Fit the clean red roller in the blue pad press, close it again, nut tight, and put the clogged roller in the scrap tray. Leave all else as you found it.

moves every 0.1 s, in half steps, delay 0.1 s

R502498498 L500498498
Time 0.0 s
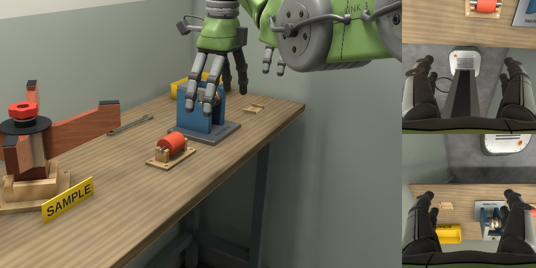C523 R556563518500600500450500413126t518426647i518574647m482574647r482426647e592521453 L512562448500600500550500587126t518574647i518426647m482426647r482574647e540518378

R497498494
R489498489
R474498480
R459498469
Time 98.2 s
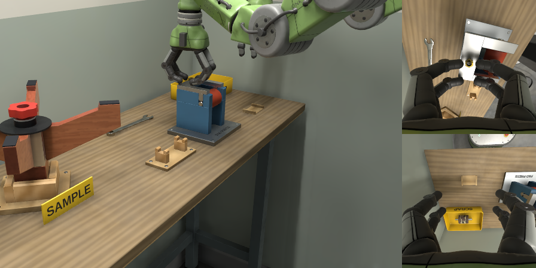C523 R544563559500600500449500414099t519442646i518558647m482557647r482443647e602527517 L497577518500600500594500466019t519518631i518483631m482483631r482517630e541532457

L502498498500500500500
hold
Lt500497500i500503500m500503500r500497500
Lt500495500i500505500m500505500r500495500
Li500505500
Lt499496500i500505500m500505500r500495500
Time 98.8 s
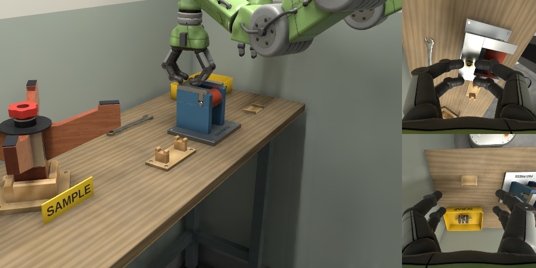C523 R544563559500600500449500414099t519442646i518558647m482557647r482443647e602527517 L497577518500600500594500466012t519514631i518486631m482486631r482514631e541532457

Lt499502500i500501500m500505500r500495500
Lm500505500r500495500
Lm500505500r500495500
Lm500505500r500495500
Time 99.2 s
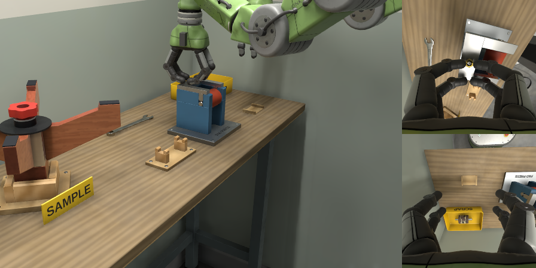C523 R544563559500600500449500414099t519442646i518558647m482557647r482443647e602527517 L497577518500600500594500466012t518515631i518487631m482491631r482508631e541532457

Lt500491496i500512493m500510493r500490493
Lt500484490i500523484m500520484r500480484
Lt501480486i500529476m500526475r500474475
hold
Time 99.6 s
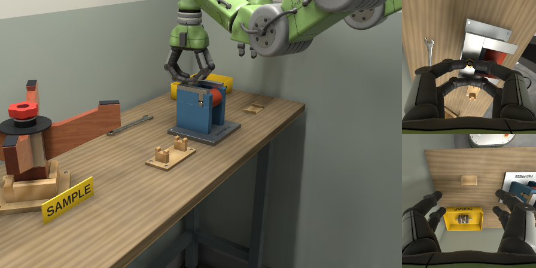C523 R544563559500600500449500414099t519442646i518558647m482557647r482443647e602527517 L497577518500600500594500466008t518512629i518488630m482494630r482506630e541532457

L500498498500508500500t500480486i500530476m500526477r500474477
L494498503500548500500r500474478
L489498507500592500500
L489498509500612502500i500531475
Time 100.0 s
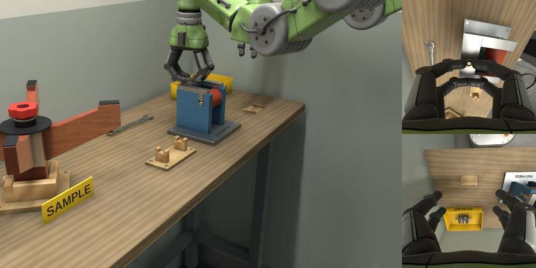C523 R544563559500600500449500414099t519442646i518558647m482557647r482443647e602527517 L496577519500600500583500444007t517512630i518488631m482495629r482505628e540530458

L491500511500616502500
L493500513500616500500
L497500514500616500500
L501500516500616500500
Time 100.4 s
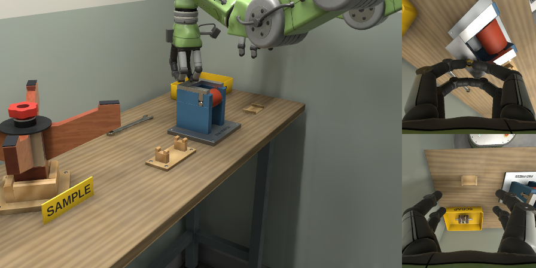C523 R544563559500600500449500414099t519442646i518558647m482557647r482443647e602527517 L494577522500600500511500401007t517512630i518488631m482495629r482505628e539527461

L505500516500616500500
L507500513502616500500
L511500511502616500500
L515500509500616502500
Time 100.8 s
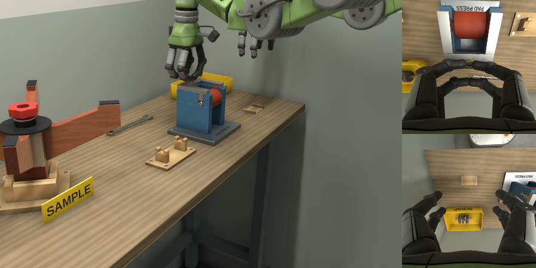C523 R544563559500600500449500414099t519442646i518558647m482557647r482443647e602527517 L495577525500600500431500428007t517512630i518488631m482495629r482505628e539524463

L516500505500616502500
L516500503500616500500
L518500498500616500500
L518500494500616500500
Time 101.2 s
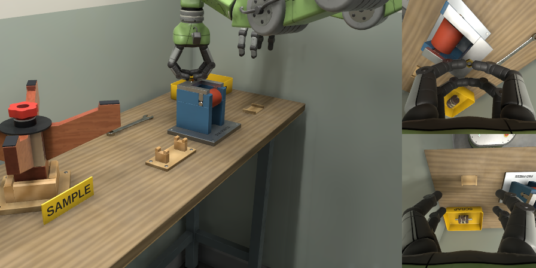C523 R544563559500600500449500414099t519442646i518558647m482557647r482443647e602527517 L498577527500600500400500506007t517512630i518488631m482495629r482505628e541522462

L517500490500616500500
L515500489500616500500
L513500485500616498500
L509500483500616498500
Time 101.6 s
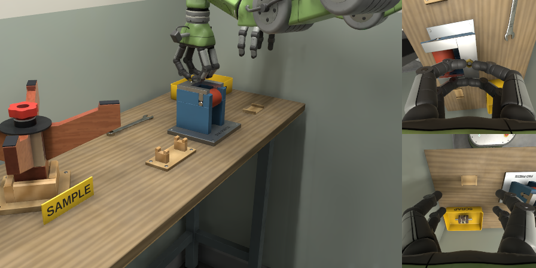C523 R544563559500600500449500414099t519442646i518558647m482557647r482443647e602527517 L502577525499600500441500581007t517512630i518488631m482495629r482505628e544521460

L506500481500616500500
L502500480502616500500
L498500480500616500500t502480485i499531473
L494500482500616500500
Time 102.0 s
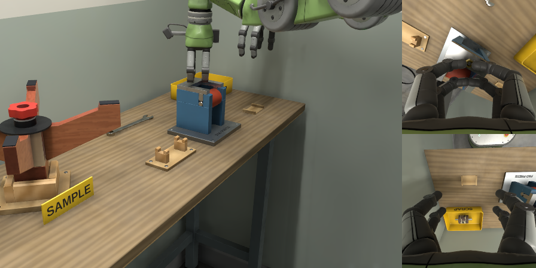C523 R544563559500600500449500414099t519442646i518558647m482557647r482443647e602527517 L502577521500600500524500597007t517512630i518488631m482495629r482505628e545519456

L493500485500608500500
L493500491500568500500
Re498502500 L498500496500524500500e498482500
hold
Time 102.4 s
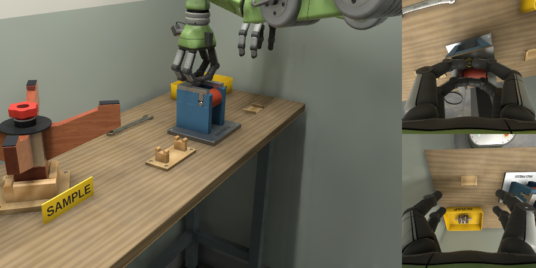C523 R544563559500600500449500414099t519442646i518558647m482557647r482443647e602528517 L501577519500600501576500564007t520512630i518488631m482495629r482505628e545517455

hold
Lt498484489i500525481m500521484r500479484
L500500498500498500500t499495497i500510495m500508496r500492496
L502500498t500501500i500500501m500501500r500499500
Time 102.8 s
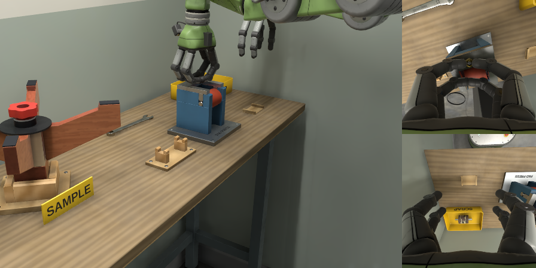C523 R544563559500600500449500414099t519442646i518558647m482557647r482443647e602528518 L501577519500600501576500564007t519512630i518488631m482495629r482505629e545516455

L502502498500496500500t501502500i500499500m500499500r500501500
L502502500500490500500t501502500i500498500m500499499r500502499
L504500502500478500500t500503500i500497499m500498499r500502499
L506498505500442498500t500506500i500494500m500494500r500506500
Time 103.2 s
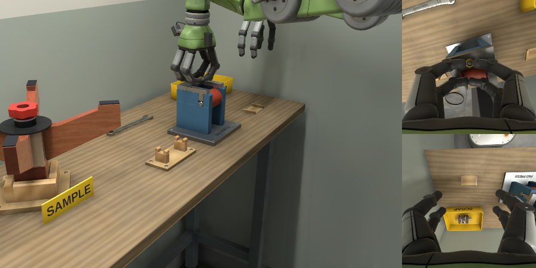C523 R544563559500600500449500414099t519442646i518558647m482557647r482443647e602528517 L501577519500600501572500569011t520514630i518487631m482493629r482507629e545516455

L509498511500406498500t499506500i500494499m500491501r500509501
L507498513500390500500t499502500i500497499m500492501
L505498514500386500500t499499500r500505501
L501498516500386500500i500501500
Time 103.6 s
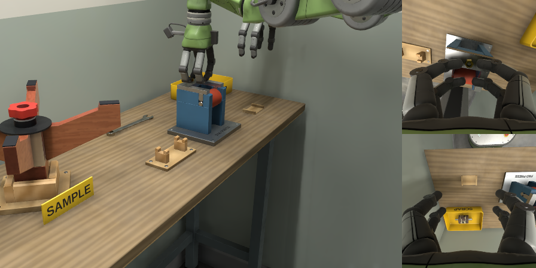C523 R544563559500600500449500414099t519442646i518558647m482557647r482443647e602528517 L502577522500600500512500599021t519519630i518482630m482485630r482515630e545519457

L497500516500386500500
L493498513500386500500
L489498511500386500500
L487498509500386500500m500499500
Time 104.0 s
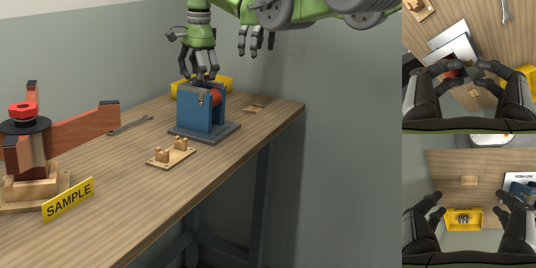C523 R544563559500600500449500414099t519442646i518558647m482557647r482443647e602528517 L501577525500600500433500574019t519518630i518482630m482483630r482516630e543521461

L486498505500386500500
L484498501500384500500
L484498497500386500500
L485498493500386500500
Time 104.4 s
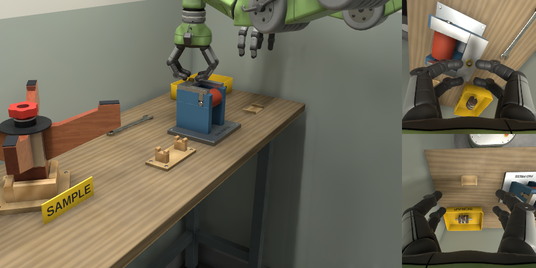C523 R544563559500600500449500414099t519442646i518558647m482557647r482443647e602528517 L498577527500600500400500497019t519518630i518483630m482483630r482516630e540523463

L485498491500386500500
L487500489500386500500
L489500485500386502500
L492498483500388500500
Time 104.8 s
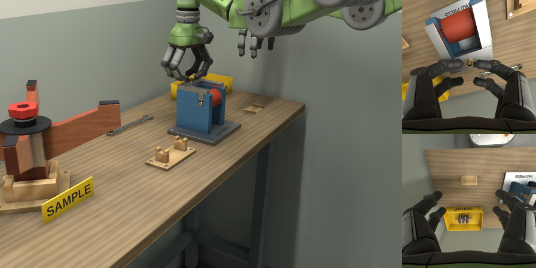C523 R544563559500600500449500414099t519442646i518558647m482557647r482443647e602528517 L495578525500600500437500422019t519518630i518483630m482483630r482516630e539525462

L496498482500386500500
L500498480500386500500
L502498480500386500500
L506500481500386500500
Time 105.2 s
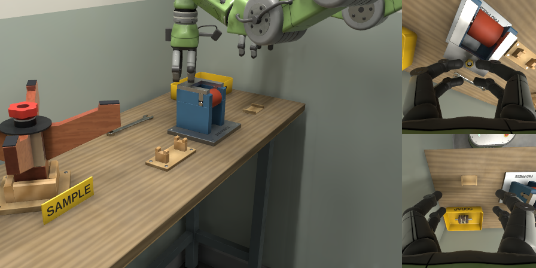C523 R544563559500600500449500414099t519442646i518558647m482557647r482443647e602528517 L494577522500600500517500402019t519518630i518483630m482483630r482516630e539528460

L511500483500386500500
L513500487500388500500
L513500489500394500500
L509498493500434500500
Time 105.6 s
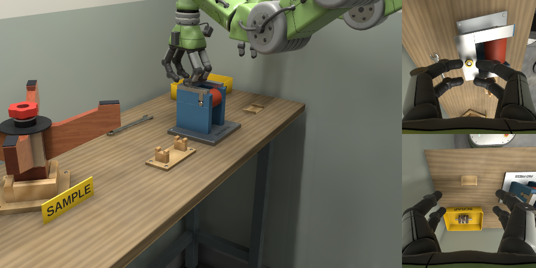C523 R544563559500600500449500414099t519442646i518558647m482557647r482443647e602528517 L496578519500600500585500448019t519518630i518483630m482483630r482516630e541532458

L504498496500476500500
hold
hold
L502498498t500497500i500503500m500502500r500498500
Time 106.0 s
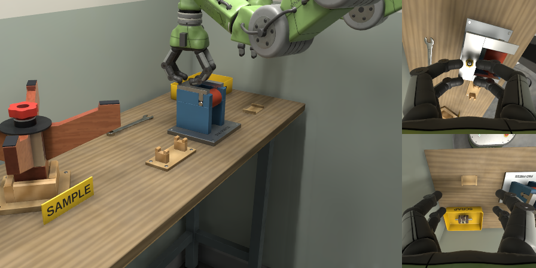C523 R544563559500600500449500414099t519442646i518558647m482557647r482443647e602528517 L496577518500600500594500466019t519518630i518483630m482483630r482516630e541532458

Lt500495500i500505500m500505500r500496500
Li500505500r500496500
Lt500496500i500505500m500505500r500496500
Lt500502500i500505500m500505500r500496500
Li500500499m500505500r500496500
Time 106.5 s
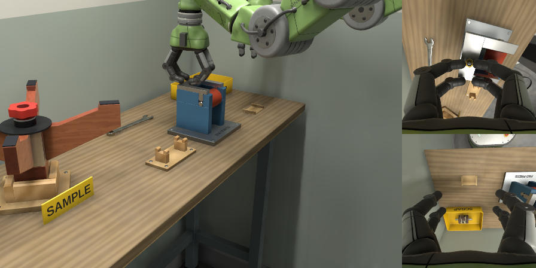C523 R544563559500600500449500414099t519442646i518558647m482557647r482443647e602528517 L497577518500600500594500466009t519513631i518487631m482488630r482512630e541532458

Li500499499m500505500r500496500
Lm500505500r500496500
Lm500504500r500496500
Lt500495499i500505498m500505498r500496498
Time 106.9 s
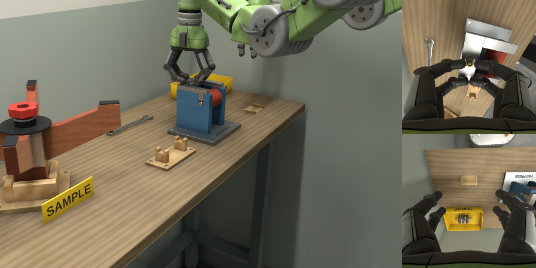C523 R544563559500600500449500414099t519442646i518558647m482557647r482443647e602528517 L496577518500600500594500466013t519516630i518487630m482493631r482508630e541532457

Lt500487494i500518490m500516489r500484489
Lt500481487i500527480m500525478r500475478
L500500498500508500500t500481486i500529477m500527475r500473476
L496500502500548500500t499480486m500527476r500473477
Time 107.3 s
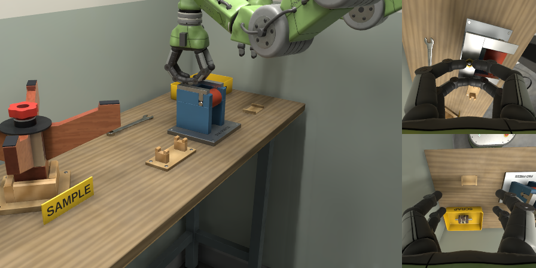C523 R544563559500600500449500414099t519442646i518558647m482557647r482443647e602528517 L496577518500600500594500465008t519512629i518488630m482496629r482506629e541532458

L491498507500592500500i500530476
L489498509500612500500
L491500511500616500500
L493500513500616500500
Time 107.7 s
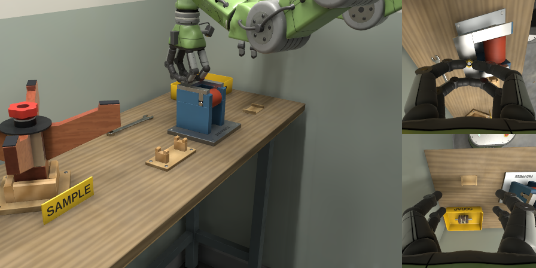C523 R544563559500600500449500414099t519442646i518558647m482557647r482443647e602528517 L494577520500600500552500415007t517512630i518488630m482496629r482506629e539529460

L497500514500618500500
L501500516500618500500
L505500516500616500500
L509500513502616500500
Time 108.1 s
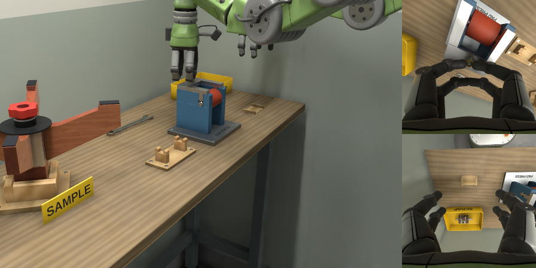C523 R544563559500600500449500414099t519442646i518558647m482557647r482443647e602528517 L494577524500600499467500406007t517512630i518488630m482496629r482506629e539526462

L511500511502616502500
L515500509502616502500
L517500507500616500500
L518500502500616500500
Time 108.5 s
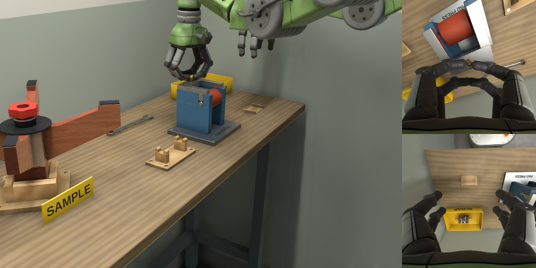C523 R544563559500600500449500414099t519442646i518558647m482557647r482443647e602528517 L497577526500600500406500465007t517512630i518488630m482496629r482506629e540524463

L518500498500614500500
L518500494500616500500
L517500490500616500500
L515500487502616500500t502480485i499530474
